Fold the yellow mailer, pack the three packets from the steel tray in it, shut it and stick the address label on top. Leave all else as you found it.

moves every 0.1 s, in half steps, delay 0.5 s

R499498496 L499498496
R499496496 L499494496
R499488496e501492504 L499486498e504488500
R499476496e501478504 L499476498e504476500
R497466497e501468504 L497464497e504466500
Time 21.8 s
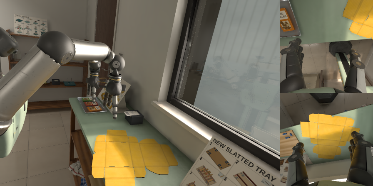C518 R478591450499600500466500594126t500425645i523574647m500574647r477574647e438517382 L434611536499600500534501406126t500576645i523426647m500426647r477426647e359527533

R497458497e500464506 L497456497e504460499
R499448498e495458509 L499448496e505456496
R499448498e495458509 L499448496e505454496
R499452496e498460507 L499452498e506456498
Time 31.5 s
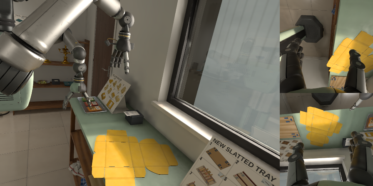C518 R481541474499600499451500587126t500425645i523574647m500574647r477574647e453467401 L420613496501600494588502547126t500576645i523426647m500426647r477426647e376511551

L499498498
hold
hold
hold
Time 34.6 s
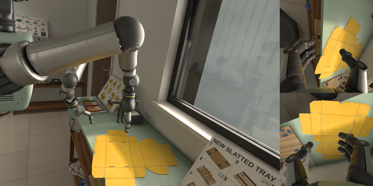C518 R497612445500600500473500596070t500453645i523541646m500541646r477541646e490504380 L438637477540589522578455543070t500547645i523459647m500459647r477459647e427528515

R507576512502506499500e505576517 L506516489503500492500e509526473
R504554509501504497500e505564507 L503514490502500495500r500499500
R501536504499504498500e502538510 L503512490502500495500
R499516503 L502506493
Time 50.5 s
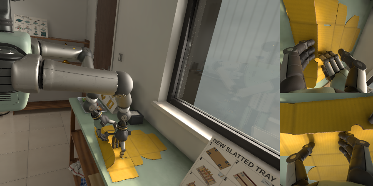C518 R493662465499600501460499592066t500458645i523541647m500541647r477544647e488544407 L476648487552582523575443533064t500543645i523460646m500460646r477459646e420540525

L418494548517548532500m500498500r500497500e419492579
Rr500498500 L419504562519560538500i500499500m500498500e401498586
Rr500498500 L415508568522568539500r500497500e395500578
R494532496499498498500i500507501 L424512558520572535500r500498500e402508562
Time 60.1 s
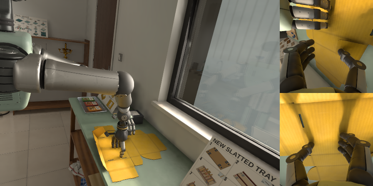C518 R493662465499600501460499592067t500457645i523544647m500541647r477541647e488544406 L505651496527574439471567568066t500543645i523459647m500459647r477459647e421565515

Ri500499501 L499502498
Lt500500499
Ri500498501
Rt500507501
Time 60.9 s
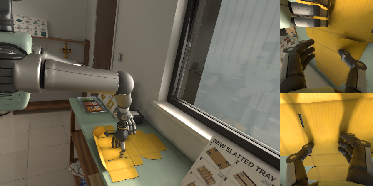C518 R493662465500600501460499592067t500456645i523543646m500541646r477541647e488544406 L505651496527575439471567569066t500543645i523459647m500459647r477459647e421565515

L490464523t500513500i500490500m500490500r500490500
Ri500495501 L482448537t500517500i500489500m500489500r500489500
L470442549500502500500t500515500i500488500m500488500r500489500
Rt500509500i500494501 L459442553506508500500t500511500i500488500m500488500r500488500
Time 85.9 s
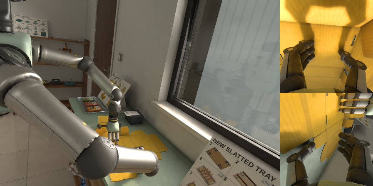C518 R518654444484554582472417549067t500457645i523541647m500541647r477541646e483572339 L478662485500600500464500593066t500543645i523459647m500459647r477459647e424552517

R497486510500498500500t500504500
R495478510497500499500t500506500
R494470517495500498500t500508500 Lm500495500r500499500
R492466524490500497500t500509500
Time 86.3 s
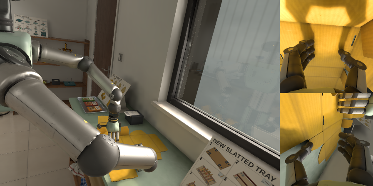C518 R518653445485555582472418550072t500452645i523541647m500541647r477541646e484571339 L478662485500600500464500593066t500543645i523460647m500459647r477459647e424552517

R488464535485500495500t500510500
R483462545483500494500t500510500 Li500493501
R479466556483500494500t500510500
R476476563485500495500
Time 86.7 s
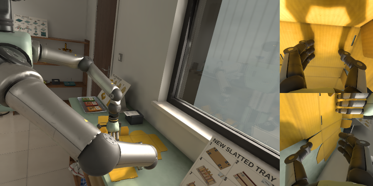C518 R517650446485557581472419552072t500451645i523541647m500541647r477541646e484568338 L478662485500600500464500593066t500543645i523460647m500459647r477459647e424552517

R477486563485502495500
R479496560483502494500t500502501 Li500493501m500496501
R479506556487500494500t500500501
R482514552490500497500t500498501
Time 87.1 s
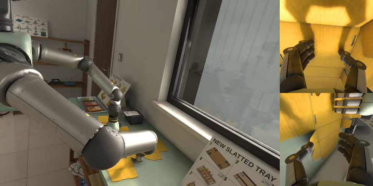C518 R515642452489568573469428562067t500457644i523541647m500541647r477541646e488563342 L478662485500600500464500593066t500543645i523459646m500459646r477459647e424552517

R492524546494498507500t500497500e506504560 L496532501m500497501
R501532540497496514500t500496500 Lr500501501
R511534532500494517500t500496500
R514532525501494519500t500496500
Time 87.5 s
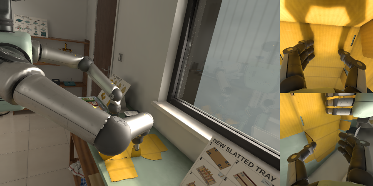C518 R510640465493576564466437570061t500463645i523541647m500541647r477541646e491563353 L478662486500600500464500593066t500542645i523459646m500458646r477458646e424552517

R517526517504494516500 Lt500501500m500498501
R515520511504496511500t500497500
R509512505502498506500
R503504503
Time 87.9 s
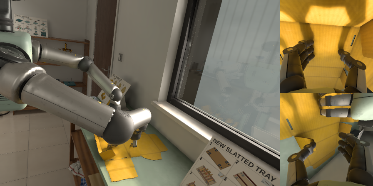C518 R509645474486578561468438572063t500460645i523541647m500541647r477541646e492565366 L478662486500600500464500593066t500542645i523459646m500458647r477458647e424552517

L496532501
hold
Lm500498501r500501500
hold
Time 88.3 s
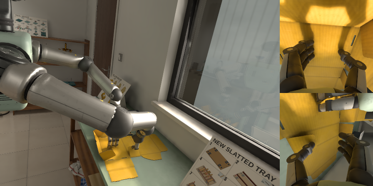C518 R512650477476574562473433569066t500458645i523541647m500541647r477541646e491566374 L478662486501600500464500593066t500542645i523459646m500458647r477459647e424552517

R503504501
R503504503 Lt500500501
R503504503 Li500493502
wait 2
R504488494t500499499i500501500m500501500r500501500
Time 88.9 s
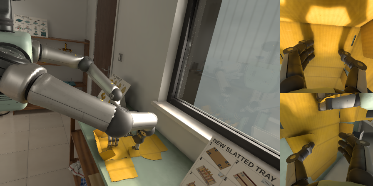C518 R512650477476574562473433569067t500457645i523541647m500541647r477541646e491566374 L478662486500600500464500593066t500543644i523459646m500458647r477459647e424552517

R507472484t500495499i500504500m500504500r500505500
R514454469t500490499i500508500m500508500r500508500 Li500493501m500499500
R518444452t500486499i500510500m500510500r500511500 Lt500501501r500502500
R517444440499496498500t500487500i500511500m500511500r500511500 Lt500501502m500499501
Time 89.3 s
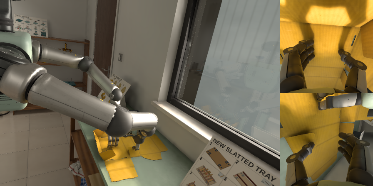C518 R512650477476574562473433569067t500457645i523541647m500541647r477541646e491566375 L478662486500600499464501593066t500543645i523459647m500459647r477459647e424552517

R506452433495488493500t500489501i500512500m500511500r500512500 Lm500499501
R480468433487476484500t500491501i500512500m500512500r500512500
R456482431481464473500t500490501i500512500m500512500r500512500 Lt500500501
R440490429478454466500t500491501i500511500m500511500r500511500e504450462
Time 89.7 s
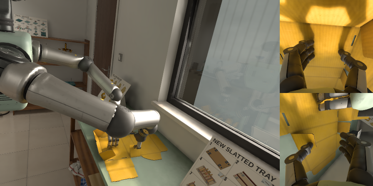C518 R515641471476575562472433569081t500449644i523548647m500548647r477548647e493562367 L478662486500600500464500593066t500543645i523459647m500459647r477459647e424552517

R431494424475450465500t500488500i500511500m500508501r500511500
R429496425475452463500t500492500m500507500
R428500425475450465500m500505500
R428518432477452470500t500498500 Li500492501r500501500
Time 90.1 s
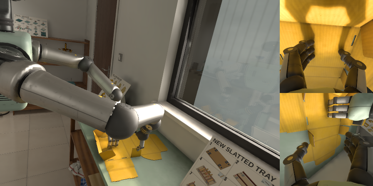C518 R511634455477582552453443568108t500436645i523563647m500563647r477563647e494554355 L478662485500600500464500593066t500543645i523460647m500459647r477459647e424552517

R428538438480452478500
R427554445481454484500
R427562447482454488500e501516514
R430562452485458489500e502518521 Li500491501r500500501
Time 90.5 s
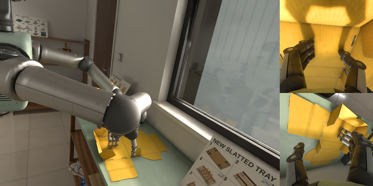C518 R496633438487594530419472552126t500426645i523574647m500573647r477574647e494545347 L478662485500600500464500593066t500543645i523460647m500459647r477459647e424552517

R430560454485460489500
R435560455485460489500 Lt500499500
R441558459487464490500 Lt500499500
R461552472491476495500 Lt500500499
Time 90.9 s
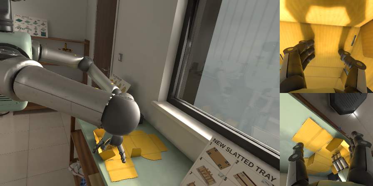C518 R480643424493599514403490523126t500424645i523574647m500575647r477574647e493547347 L478662485500600500464500593066t500543645i523459647m500459647r477459647e424552517

R485542489495488498500 Lt500500501
R499530498 Lt500500501
R503520501 Lt500500501
hold
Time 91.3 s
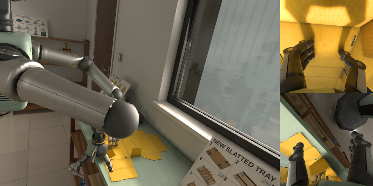C518 R466656414499600502400499494126t500425645i523574647m500574647r477574647e493553352 L478662485500600500464500593066t500543645i523459647m500459647r477459647e424552517

R503504501
Lm500499500
R501502502t500500499 Lr500499500
hold
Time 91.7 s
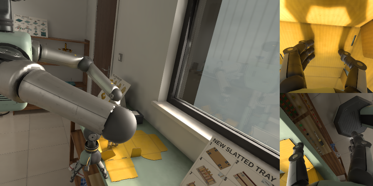C518 R464663412500600500401500489126t500425645i523574647m500574647r477574647e493558354 L478662486501600500464500593066t500543645i523459647m500459647r477459647e424552517

R508502503 L496534501
R514504507 L496536501m500500501
R518502508t500499500
R518502508
R513502506
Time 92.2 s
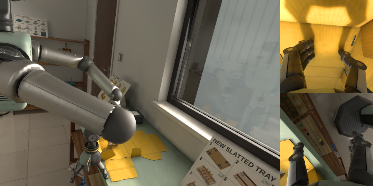C518 R464663413501600500401501489126t500425645i523574647m500574647r477574647e493558354 L478662486500600500464500593066t500542645i523459646m500458646r477459647e424552517

hold
Rt500497499
hold
R503502503500500504500t500496499
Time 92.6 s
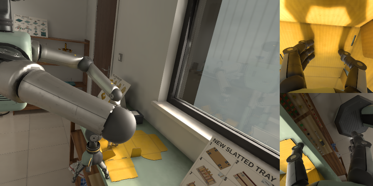C518 R467663413501600500401501489126t500424645i523574647m500574647r477574647e493557355 L478662486500600500464500593066t500542645i523459646m500458646r477459646e424552517

R496492500494500517500
R490484497489500528500 Lt500501501m500501500
R492490497492500523500t500498499 Lm500501500
R496500500 Lm500501501
R503504503t500501500 Lr500500501
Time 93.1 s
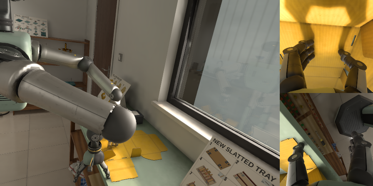C518 R467663414500600500401500489126t500426646i523574647m500574647r477574647e493557354 L478662486500600500464500593066t500542645i523459646m500458646r477459646e424552517

R511502506t500503501
R516502507t500504501
R516502509 Li500491502
R513504506
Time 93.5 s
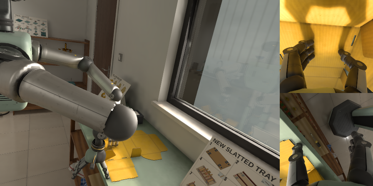C518 R466661413488599496401487490126t500420644i523574647m500574647r477574647e493556355 L478662486500600500464500593066t500543645i523459646m500459646r477459646e424552517

Lm500501501
Lr500499500
hold
Rt500497500
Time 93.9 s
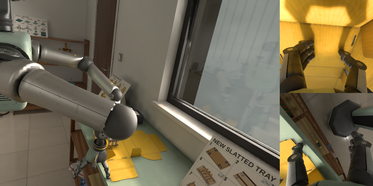C518 R468660414488599495401487490126t500425645i523574647m500574647r477574647e493556356 L478662485501600500464500593066t500543645i523459646m500459647r477459647e424552517

R506502504t500497499
R509500505t500496499
R509498505e502492506 Lt500500501
R506494504500498500500t500494498 Li500490501
R504490505501498497500t500493497
R505484507503500497500t500492496 Lt500500502
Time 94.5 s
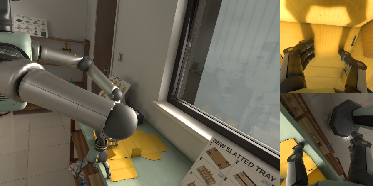C518 R468660414488599495401488490126t500427646i523574647m500574647r477574647e493555356 L478662485500600500464500593066t500543645i523459647m500459647r477459647e424552517

R506476509502500495500 Lr500498500
R502468510502500495500t500492496 Lm500501500
R500462515503500492500t500491496
R499458520505500490500t500491496 Lt500500501r500499500
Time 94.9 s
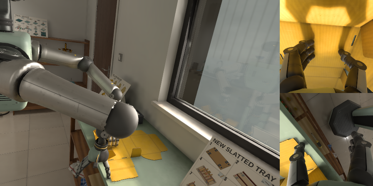C518 R468659414488599495401487489126t500428647i523574647m500574647r477574647e494554356 L478662485500600500464500593066t500543645i523459647m500459647r477459647e424552517

R500458526505498490500t500491496e508466520 Lr500500501
R498460529505498490500t500492496e510456531 Lr500501500
R495464532505500490500t500492495e508466531
R495470530503500490500e506476532
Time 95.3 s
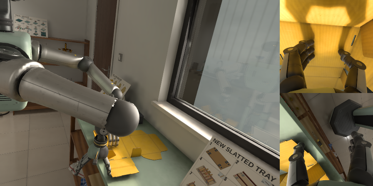C518 R468654415490599496401490490126t500426646i523574647m500574647r477574647e494551355 L478662486500600500463500593066t500543646i523459647m500459647r477458647e424552517

R499482520t500491495e504486520 Lt500501500
Rt500498499
R499500503t500504503
Lm500502501
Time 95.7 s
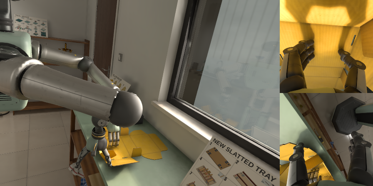C518 R467646419497600499401497489126t500425646i523574647m500574647r477574647e496544360 L479662486500600501463499593066t500543646i523459647m500459647r477458647e424552516

R503502497503500501500t500505503
R521508472516498507500e489494416 Li500490501
R541518445529498512500
R551526428538498515500t500501500
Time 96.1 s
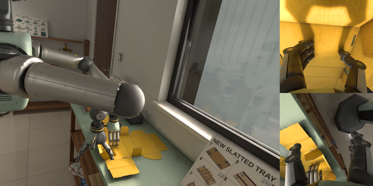C518 R466643422500600500401500489126t500419642i523574647m500574647r477574647e496543363 L479662486500600500463500593066t500543645i523459646m500459646r477458646e424552517

R554532425542498518500 Lr500501501
R549542433546498518500
R537552453549498520500
R524554473543500515500
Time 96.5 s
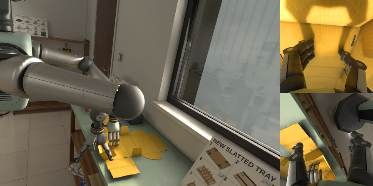C518 R469644419497600507401498488126t500424645i523574647m500574647r477574647e493542346 L479662486500600500463500593066t500542645i523459646m500458647r477458646e424552517

R514548492530500510500 Lt500500501
R504534509517500506500
R493516526
R488504530e514502518
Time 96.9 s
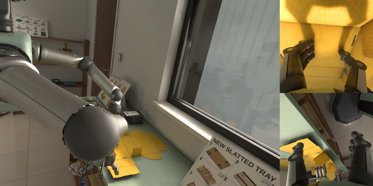C518 R478651405484591537402489485126t500425645i523574647m500574647r477574647e478546315 L479662486501600500463500593066t500543645i523459646m500459647r477459647e424552517

R488498530495500498500
R491492527490500495500
R492486524487500494500 Lt500499501
R493468526484500493500
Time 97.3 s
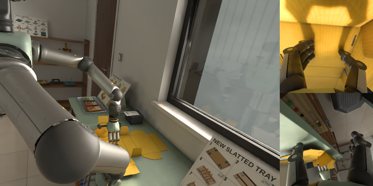C518 R480659404477581554403485482126t500425645i523574647m500574647r477574647e476550314 L479662486501600500463500593066t500543645i523459646m500459647r477459647e424552517

R486442536484498493500 Li500489502
R483426545483500494500 Lr500499500
R478424558478500494500
R473432573475498491500
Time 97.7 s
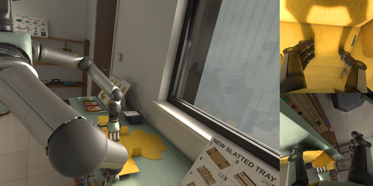C518 R478659409479584550402486483126t500424645i523574647m500574647r477574647e479549318 L479662486501600500463500593066t500543645i523459646m500459647r477459647e424552517

R469448585474498489500e562474635 Li500489501
R465472591474500489500e557476656
R462498590475500491500e540488673
R465522585480500493500e521502662
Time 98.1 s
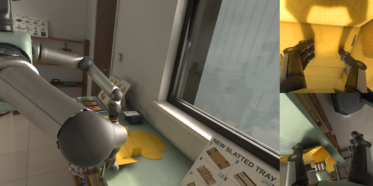C518 R475647417484590540402489485126t500424645i523574647m500574647r477574647e485545325 L479662486501600500463500593066t500543645i523459647m500459647r477459647e424552517

R472540571t500501501e503522617
R478546554 Lm500502500
R482546537 Lr500501500
R491536525500498500500
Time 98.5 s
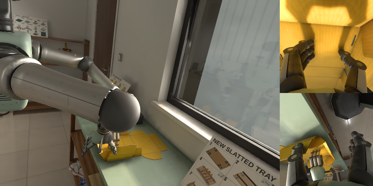C518 R468638433491597523401494486126t500424645i523574647m500574647r477574647e496541357 L479662486500600500463500593066t500543645i523459647m500459647r477459647e424552517

R496522512t500504502
R504494494501498504500t500505502
R517462466506498504500t500506502
R527438438509498505500t500506502 Li500490501
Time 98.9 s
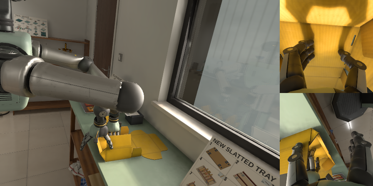C518 R463646447494598516401496487126t500422644i523574647m500574647r477574647e496546376 L479662486500600500463500593066t500542645i523458647m500458647r477459647e424552517

R533426420509500505500
R533422425506500504500 Lm500503501
R524412447t500498500e486444415 Lt500500501e498520494
R514422471t500497499e490448452
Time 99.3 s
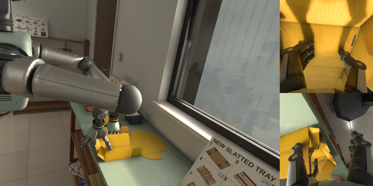C518 R463647447494598517401496487126t500423645i523574647m500574647r477574647e496546372 L479662486500600500463500593066t500542645i523458646m500458646r477459647e424552517

R507460491
R503492501
hold
hold
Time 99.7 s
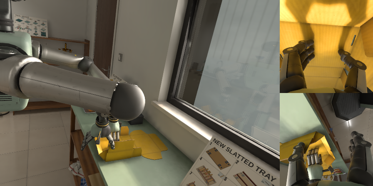C518 R469631431492597523401495487126t500428646i523574647m500574647r477574647e494535348 L479662486500600500463500593066t500543645i523459646m500459646r477459646e424552517

hold
R511500506499506503500t500503500i500497500m500496500r500497500 L492534501r500501500
R522500513497512503500t500506500i500494500m500493500r500493500 L492532501m500503500
R526502516495516504500t500509500i500491500m500491500r500491500
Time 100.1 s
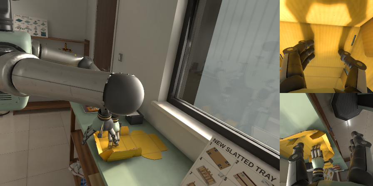C518 R470623429491597523401494486126t500425645i523574647m500574647r477574647e494532346 L479662486500600500463500593066t500543645i523459646m500459647r477459646e424552517

R526502518495518504500t500510499i500490499m500490499r500490499
R534502521493524505500t500509499i500490499m500490499r500490499
R544502525491528506500t500507499i500490499m500490499r500490499 Lm500503501
R548502528492530507500t500506500i500490500m500490500r500490500
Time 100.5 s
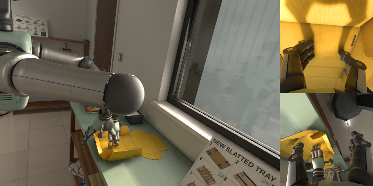C518 R472623430491597522401493490126t500427646i523572647m500572647r477572647e494532347 L479662486500600500463500593066t500543645i523459646m500459647r477459647e424552517

R548502528492532507500t500506500i500489500m500490500r500489500 Li500490502
R550502528491532506500t500507500i500489500m500489500r500489500
R552502529490534506500t500508500i500489500m500489500r500489500
R554502528490534508500t500509500i500489500m500489500r500489500e502496549
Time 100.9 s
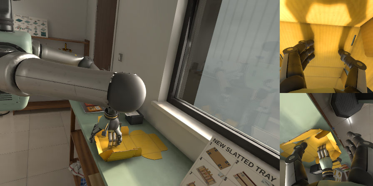C518 R479624433491598519401490506103t500438645i523559647m500559647r477558647e495532352 L479662486500600500463500593066t500543645i523459646m500459646r477459646e424552517

R554502528490534508500t500510500i500488500m500488500r500488500 Lm500504500r500499500
R552502529491534506500t500510500i500488500m500488500r500488500
R553502531491534506500t500510500i500494500m500494500r500495500 Li500491501
R552502529490534506500t500510500i500495500m500495500r500495500
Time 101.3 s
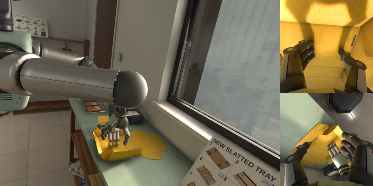C518 R489624439490598515406486529084t500444645i523546646m500546647r477546646e496532360 L479662486500600500463500593066t500543645i523459647m500459647r477459646e424552517

R550502528490532506500t500510500i500496500m500496500r500496500e497492559
R550504528491532506500t500511500e494486561
R550502528491532506500t500503499r500498500e494492561
R547504527491530506500t500511498i500493499m500493499r500493499e488498567
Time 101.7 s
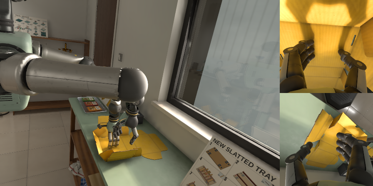C518 R501624445487599511417483554060t500455645i523532646m500533647r477532646e497532370 L479662486500600500463500593066t500543645i523459647m500459647r477459646e424552517

R544506525491528506500t500503500i500499500m500499500r500499500e487498570
R546506525493528505500t500504500i500499500m500499500r500499500e479508573
R542508524493528505500t500500501i500503500m500503500r500503500e476518576 Lt500501500
R529516519495522504500i500502500m500502500
